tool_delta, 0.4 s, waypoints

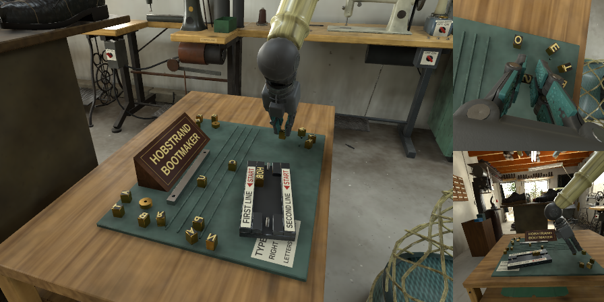R 153 362 763, 20 86 46, 91 0 -40, 17. Base. Camera 432, 0 50 86, 100 0 0

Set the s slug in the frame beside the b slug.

R449505435505500490494 B500500500
